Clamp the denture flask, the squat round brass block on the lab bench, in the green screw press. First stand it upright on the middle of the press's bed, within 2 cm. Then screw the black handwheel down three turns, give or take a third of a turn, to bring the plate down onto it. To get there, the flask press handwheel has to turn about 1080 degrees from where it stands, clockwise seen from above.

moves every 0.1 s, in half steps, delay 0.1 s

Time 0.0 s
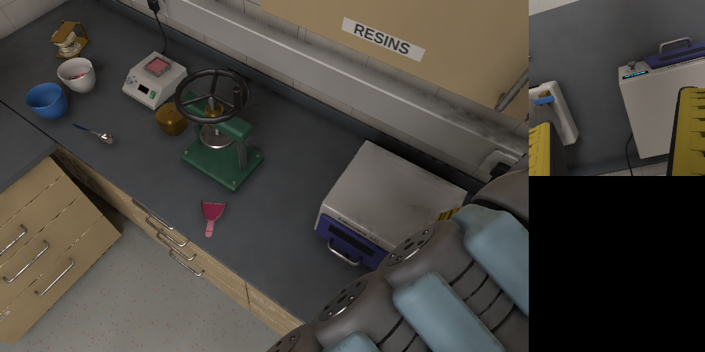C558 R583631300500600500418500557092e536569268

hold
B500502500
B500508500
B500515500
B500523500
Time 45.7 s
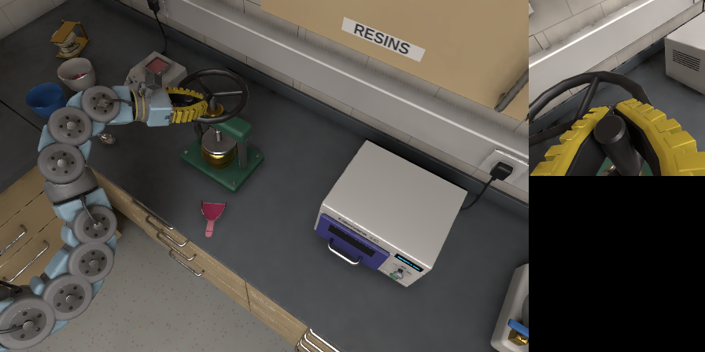C558 R464650392584539539542500409000e414659322

hold
R497500501500500500540
R497500501500500500540
R497500501500500500540
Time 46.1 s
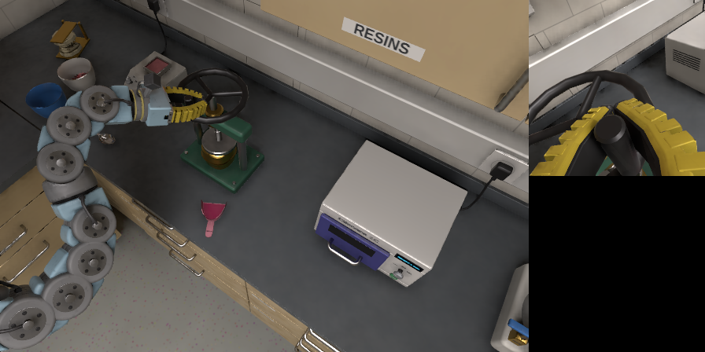C558 R464650393583539539543500409019e414659322

R501500498500500500540
hold
hold
hold
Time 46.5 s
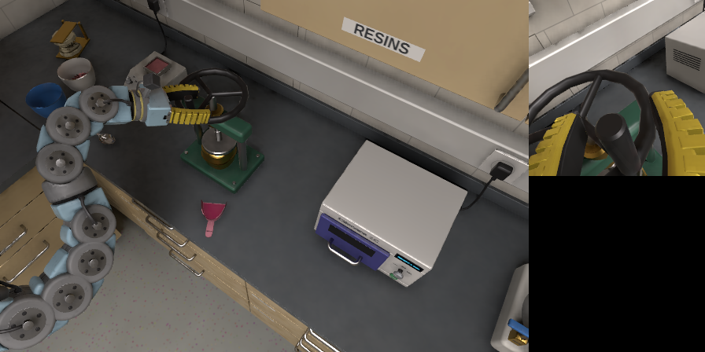C558 R464650392583539539543500410060e414659322

hold
R497498501500500500509
R491484496
R480470491500500500514
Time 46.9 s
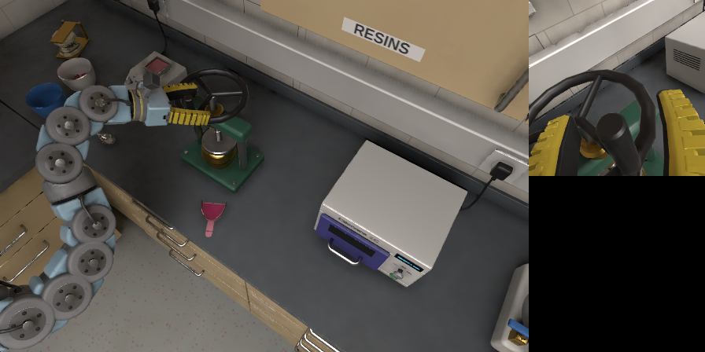C558 R463648392583539539543500410070e414658322

R475466487
R472466488
R469466488
R466466489500500500506e460500526
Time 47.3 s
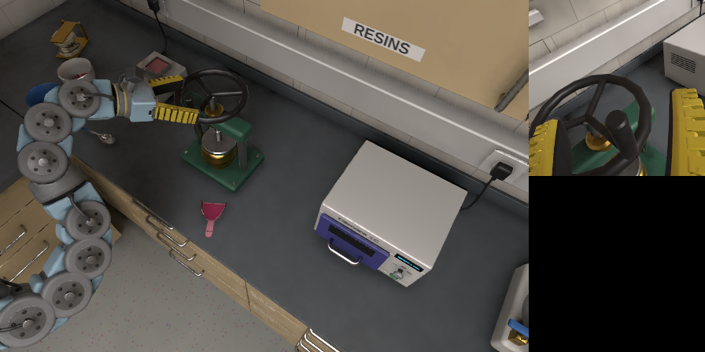C558 R457641389583538540543500410084e412654322

R466468486e427522542
R463472484e413520544
R461472483e418508538
R459472481e422500531
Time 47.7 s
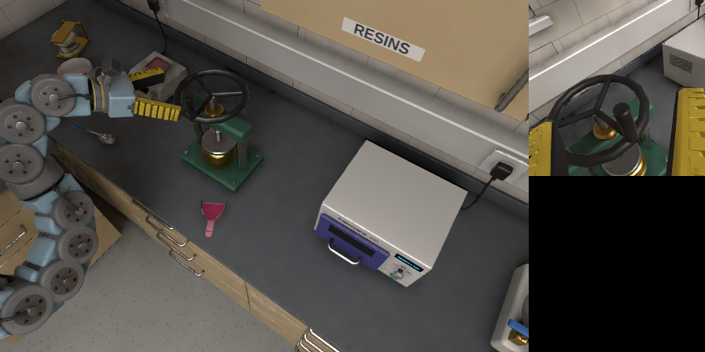C558 R449634386583539540543501410090e396657330

R464476482e431494525
R469482486e446492518
R484492491497502501500e470494511
hold
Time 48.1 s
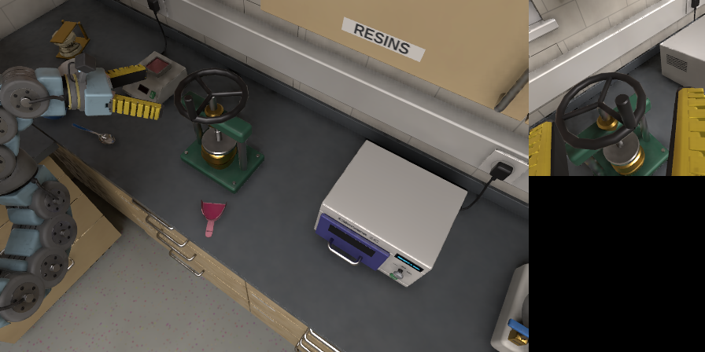C558 R442630382583539540543500410090e385656334

hold
hold
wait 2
R499498502
hold
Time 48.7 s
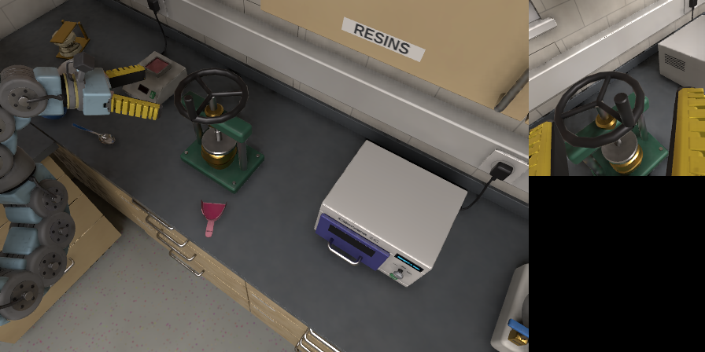C558 R442630383583539539543500410090e385656334

hold
hold
hold
hold
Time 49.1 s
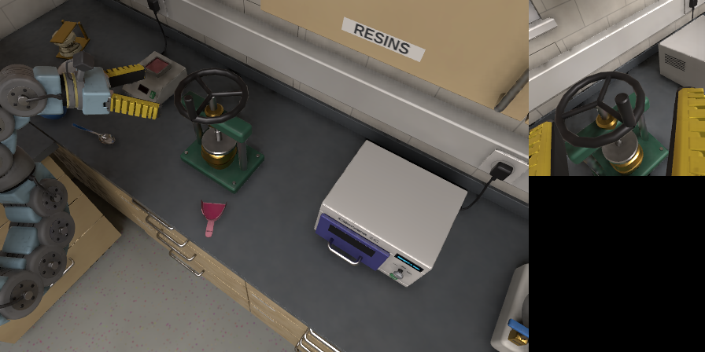C558 R442630383583539539543500410090e385656334

hold
hold
hold
hold
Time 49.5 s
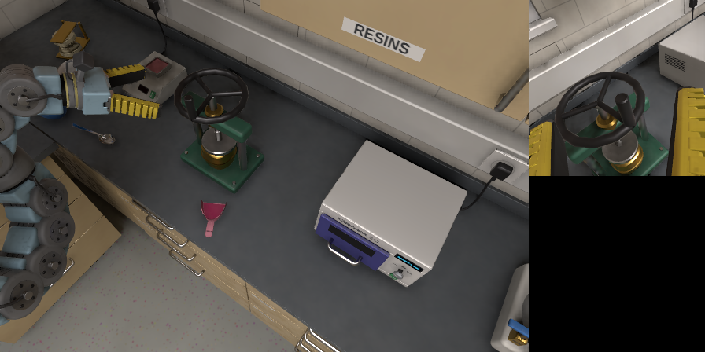C558 R442630383583539539543500410090e385656334

done
